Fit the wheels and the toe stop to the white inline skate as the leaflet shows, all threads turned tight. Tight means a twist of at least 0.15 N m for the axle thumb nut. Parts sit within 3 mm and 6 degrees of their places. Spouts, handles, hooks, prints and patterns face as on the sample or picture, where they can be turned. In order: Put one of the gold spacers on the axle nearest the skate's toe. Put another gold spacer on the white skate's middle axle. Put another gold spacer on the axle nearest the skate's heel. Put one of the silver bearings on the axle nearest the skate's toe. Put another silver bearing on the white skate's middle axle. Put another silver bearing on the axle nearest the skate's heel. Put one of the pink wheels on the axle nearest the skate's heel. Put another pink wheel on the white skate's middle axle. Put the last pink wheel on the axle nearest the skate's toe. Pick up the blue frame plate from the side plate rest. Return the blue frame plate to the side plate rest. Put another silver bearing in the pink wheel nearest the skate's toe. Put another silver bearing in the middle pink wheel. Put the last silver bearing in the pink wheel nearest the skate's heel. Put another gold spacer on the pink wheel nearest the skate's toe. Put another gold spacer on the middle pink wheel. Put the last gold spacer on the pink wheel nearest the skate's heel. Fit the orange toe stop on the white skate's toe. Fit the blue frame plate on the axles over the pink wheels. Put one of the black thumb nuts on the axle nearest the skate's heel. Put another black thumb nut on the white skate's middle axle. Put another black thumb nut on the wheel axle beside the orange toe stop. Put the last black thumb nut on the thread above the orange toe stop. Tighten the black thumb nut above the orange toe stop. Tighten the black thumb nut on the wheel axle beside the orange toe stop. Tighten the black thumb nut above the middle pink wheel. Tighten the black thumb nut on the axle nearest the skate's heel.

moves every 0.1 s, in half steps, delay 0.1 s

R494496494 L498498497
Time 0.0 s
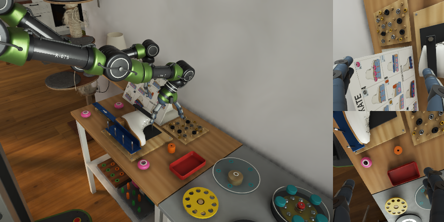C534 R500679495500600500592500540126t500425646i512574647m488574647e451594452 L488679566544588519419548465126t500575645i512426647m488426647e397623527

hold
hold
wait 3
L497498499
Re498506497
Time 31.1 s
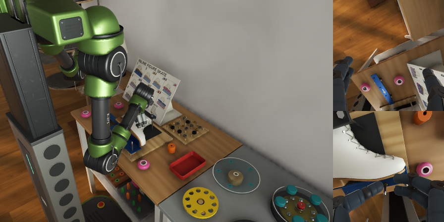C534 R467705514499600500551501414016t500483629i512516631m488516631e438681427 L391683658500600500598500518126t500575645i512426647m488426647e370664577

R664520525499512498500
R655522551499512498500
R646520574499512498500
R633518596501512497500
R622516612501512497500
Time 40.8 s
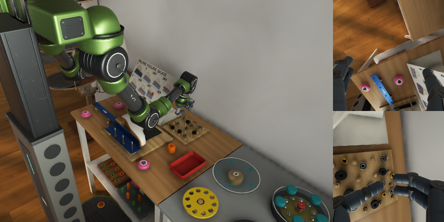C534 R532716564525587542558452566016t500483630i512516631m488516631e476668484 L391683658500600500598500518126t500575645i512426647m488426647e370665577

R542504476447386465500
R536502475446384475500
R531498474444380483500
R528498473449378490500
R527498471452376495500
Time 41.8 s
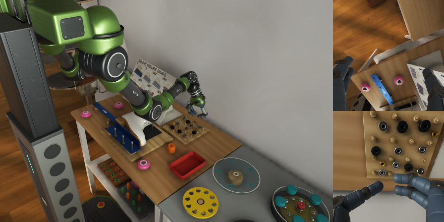C534 R544719555502600509418497558016t500483630i512516631m488516631e478665489 L391683658500600500598500518126t500575645i512426647m488426647e370665577

R509586487489456502500
R503558493
hold
hold
hold
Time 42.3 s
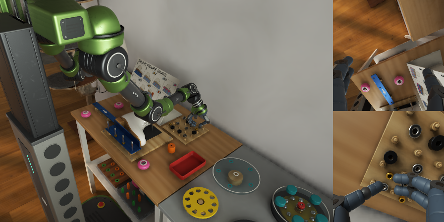C534 R546734552500600500404500528016t500483630i512516631m488516631e479665488 L391683658500600500598500518126t500575645i512426647m488426647e370665577

R498500497
hold
R499504498500500504500
R502514499504500514500
R503524498506502520500
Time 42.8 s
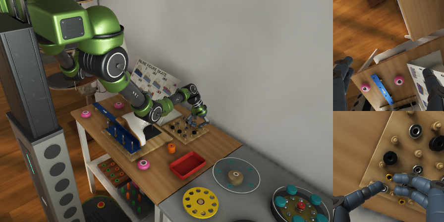C534 R546735552499600500404499528016t500483630i512516631m488516631e479665488 L391683658500600500598500518126t500575645i512426647m488426647e370665577

R502534496
R501532497504500510500
hold
hold
R500502496500500500500
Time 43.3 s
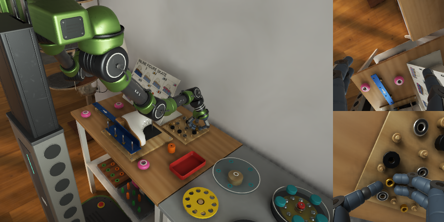C534 R546741553490599503405490528016t500483630i512516631m488516631e482662490 L391683658500600500598500518126t500575645i512426647m488426647e370665577

R500500496
hold
Rt500503500i500496500m500496500
Rt500505500i500495500m500495500
Ri500495500m500495500
Rt500505501i500495500m500495500
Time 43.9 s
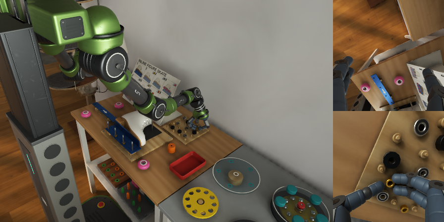C534 R546741552490599503405490528011t500485629i512513631m488514631e483662490 L391683658500600500598500518126t500575645i512426647m488426647e370665577

Rt500505501i500495500m500495500
Rt500501500i500499500m500499500
Rt500502498i500498498m500498498
Rt500503497i500497497m500497497
hold
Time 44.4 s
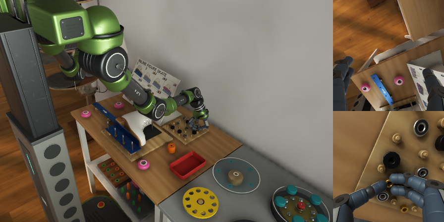C534 R546741552490599503405490528005t500489630i512510631m488511632e483662490 L391683658500600500598500518126t500575645i512426647m488426647e370665577

hold
R501500497
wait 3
R501490497
R501476497501500497500
R497450495503502489500
R489426490504508481500
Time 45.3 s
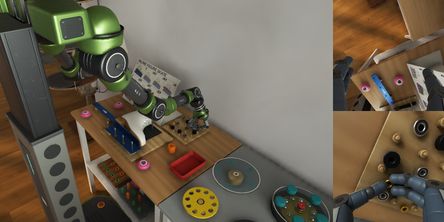C534 R547739552491600503405491529004t500490629i512510631m488511631e481663489 L391683658500600500598500518126t500575645i512426647m488426647e370665577

R465412467507532477500
R442410445512558478500
R428434439521588484500
R427462447528606492500
R438484468537616498500
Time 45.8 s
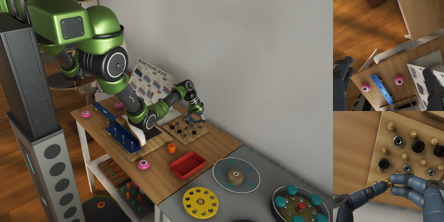C534 R540725546506599509414500551004t500490629i512510631m488511631e471672479 L391683658500600500598500518126t500575645i512426647m488426647e370665577

R449496487543620504500
R459500502548620508500
R464502511551618513500
R469500515554616523500
R471500518557612530500
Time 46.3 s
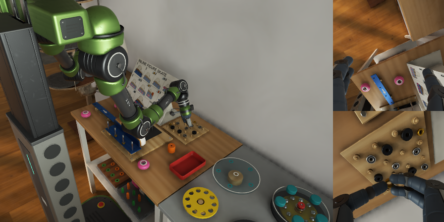C534 R530723545520594529477476594004t500490629i512510631m488511631e466676474 L391683658500600500598500518126t500575645i512426647m488426647e370665577

R473500521552610538500
R475500525543610546500t500501500
R477498531533610548500
R478496533523610552500
R475494535513612555500t500502499i500498500m500498500
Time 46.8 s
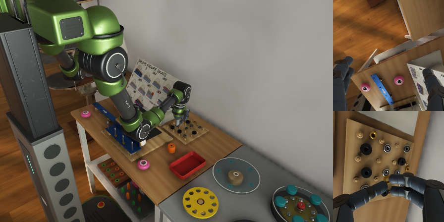C534 R524723550526587542554451568001t500490629i512509630m488509630e467676471 L391683658500600500598500518126t500575645i512426647m488426647e370665577

R471492532506612558500t500502501i500498501m500498501
R460486530498614560500t500504501i500497501m500497501
R448480526493616561500t500499501i500501501m500500501
R430470520489618559500t500502498i500498499m500498499
R420462515487610551500t500503498i500497499m500497499
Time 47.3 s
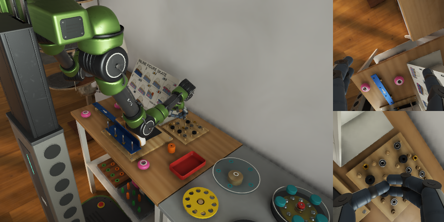C534 R518722557519594527598480503000t500493629i512506630m488506630e471674475 L391683658500600500598500518126t500575645i512426647m488426647e370665577

R436470507491578534500
R461480501
Rt500501500i500499500m500499500
hold
hold
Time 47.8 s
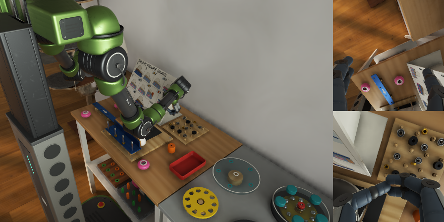C534 R507717559507599515589500455000t500495628i512504630m488504630e468675474 L391683658500600500598500518126t500575645i512426647m488426647e370665577

hold
hold
L498502497
Re503512505 L500512496e501512502
Re504522507 L501522497e501524502
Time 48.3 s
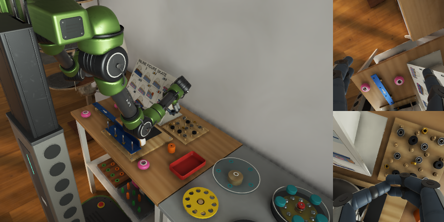C534 R507717559507599515589501455000t500494628i512504630m488504630e468675473 L391684658500600500598500518126t500575645i512426647m488426647e370665577

Re504528507 L501526497e502528503
L501520497e502524503
hold
hold
hold
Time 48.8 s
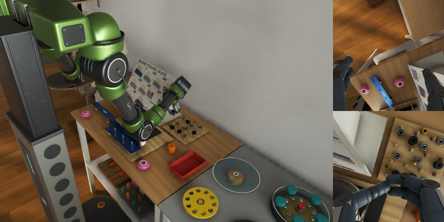C534 R507717559507599515589500455000t500494628i512504630m488504630e468680474 L391688658500600500598500518126t500575645i512426647m488426647e370669577

hold
R521500484493512504500
R547500473488524510500t500497500i500503500m500503500
R590512463481544514500t500492501i500509500m500509500
R623526463477560517500t500489501i500511500m500511500
R644540492482574513500
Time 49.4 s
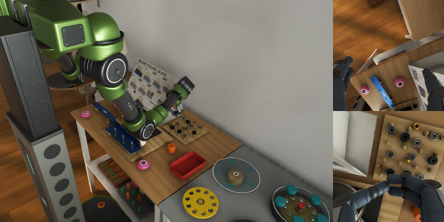C534 R513717556504600509584501445000t500491629i512507630m488507630e472678475 L391688658500600500598500518126t500575645i512426647m488426647e370669577

R645550532488578507500
R627554574497576502500
R602556599499570498500
R568558590501552497500
R539556563501532497500
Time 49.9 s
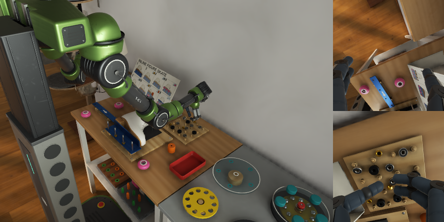C534 R539727563499600499547500412016t500483630i512516630m488516630e487667485 L391688658500600500598500518126t500575645i512426647m488426647e370669577

R517542532502516496500
hold
R501508502
hold
R499500498500500500500
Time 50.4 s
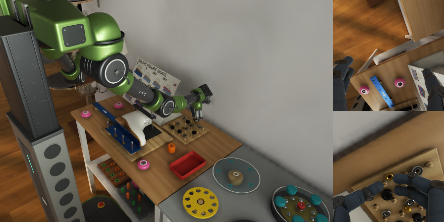C534 R544735571500600500533500406016t500483630i512516630m488516630e492659493 L391688658500600500598500518126t500575645i512426647m488426647e370669577

hold
R499498498
hold
hold
hold
R497496495
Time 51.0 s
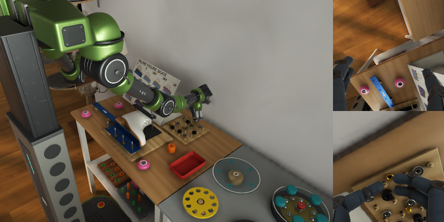C534 R544735571500600500533500406016t500483630i512516630m488516630e492659493 L391688658500600500598500518126t500575645i512426647m488426647e370669577

hold
hold
hold
hold
R501512497501496502500
R501526497501492502500
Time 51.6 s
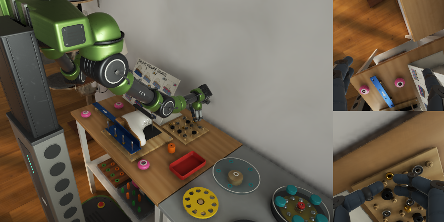C534 R544735571500600500534500406016t500483630i512516630m488516630e492659493 L391688658500600500598500518126t500575645i512426647m488426647e370669577

R501534497
R501530497
R500520496
hold
hold
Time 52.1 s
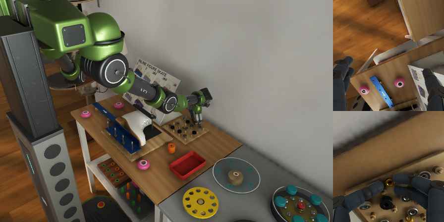C534 R544741571499600500537500407016t500483630i512516630m488516630e495656495 L391688658500600500598500518126t500575645i512426647m488426647e370669577

hold
hold
Rt500505500i500495500m500495500
hold
Rt500505500m500495500
Rt500505500i500495500m500495500
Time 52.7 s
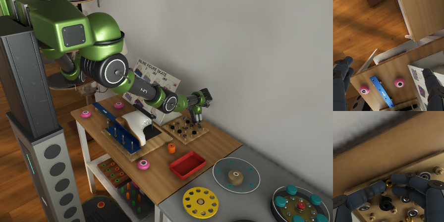C534 R544741571499600500537500407007t500488630i512512630m488511630e495655495 L391688658500600500598500518126t500575645i512426647m488426647e370669577

Rt500505500i500495500m500495500
Rt500501499i500500499m500500499
Rt500502497i500498498m500498498
Rt500503497
hold
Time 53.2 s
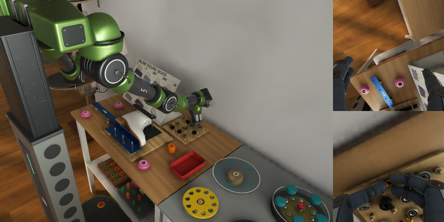C534 R544741571499600500537500407004t500489629i512511630m488511631e495655495 L391688658500600500598500518126t500575645i512426647m488426647e370669577

R499498498
Rt500501500
hold
hold
R500492496
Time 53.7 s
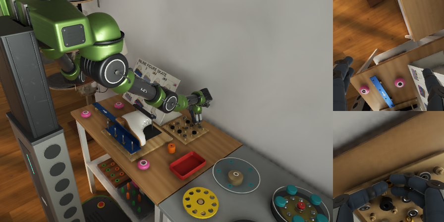C534 R544741571499600500537500407004t500490628i512511630m488510631e495655495 L391688658500600500598500518126t500575645i512426647m488426647e370669577

R500484496
R500474496
R498470497t500502499m500498499
R499474498
Rt500503499
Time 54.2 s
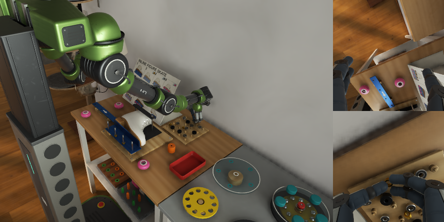C534 R544737571499600500537500407002t500490629i512510630m488509630e494658494 L391688658500600500598500518126t500575645i512426647m488426647e370669577

hold
hold
hold
R500474496t500503498
R500448496
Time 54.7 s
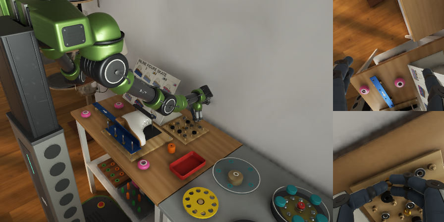C534 R544736571499600500537500407002t500490629i512510630m488509630e493658494 L391688658500600500598500518126t500575645i512426647m488426647e370669577

R497408495
R493376493
R478358483500498500500
R459356472499496498500
R424386451499492498500
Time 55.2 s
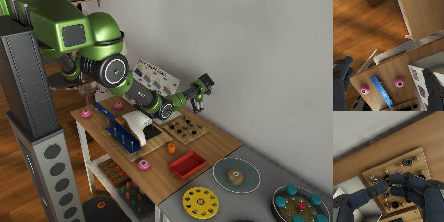C534 R543716570500600501537501407002t500491629i512510630m488509630e490662491 L391688658500600500598500518126t500575645i512426647m488426647e370669577

R395418434500490500500
R372456420498488501500
R360478416498486501500
R354492417498486501500
R351496421499488503500
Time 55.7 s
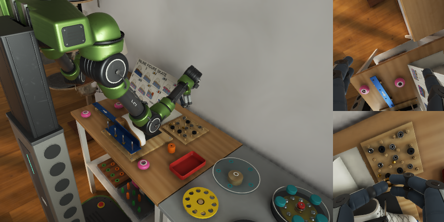C534 R521702557501600500544500410002t500491629i512510630m488509630e477674480 L391688658500600500598500518126t500575645i512426647m488426647e370669577

R350498426499490503500
R346498431499492503500
R343496438
R341494446498494501500
R339494454
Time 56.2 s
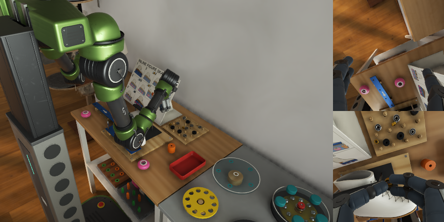C534 R488702543501600500549500413002t500491629i512510630m488509630e456685461 L391688658500600500598500518126t500575645i512426647m488426647e370669577

R339494462499494503500
R338494467
R338496474501494502500
R335496481501494502500
R335498485501492502500
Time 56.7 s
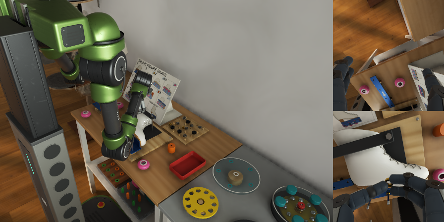C534 R458701537501600500552500415002t500491629i512510630m488509630e448687450 L391688658500600500598500518126t500575645i512426647m488426647e370669577

R335502493501490502500
R339510495499490503500
R355538499499492503500
R379564498501494502500
R418576497501496502500
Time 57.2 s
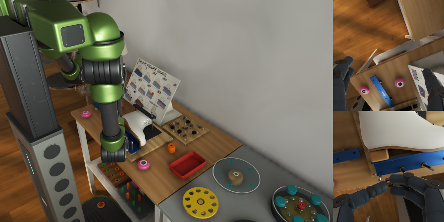C534 R427704536500600500557500418002t500491629i512510630m488509630e446687446 L391688658500600500598500518126t500575645i512426647m488426647e370669577

R455570495
R482548497
R494526499 L501498497
hold
hold
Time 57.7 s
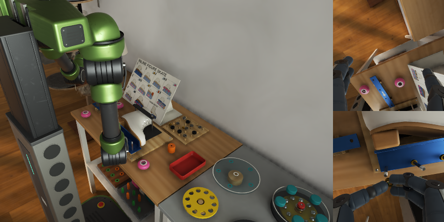C534 R419714536500600500558500418002t500491629i512510630m488509630e446687442 L391688658500600500598500518126t500575645i512426647m488426647e370669577

hold
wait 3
R501500497
Rt500504497i500499500m500499500
hold
hold
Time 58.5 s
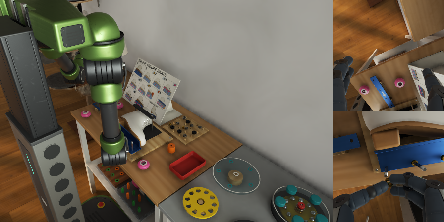C534 R419715536500600500558500419002t500491628i512510631m488510631e446687442 L391688658500600500598500518126t500575645i512426647m488426647e370669577

R500508504
R500516512
R500520512
R500520507
R500520500
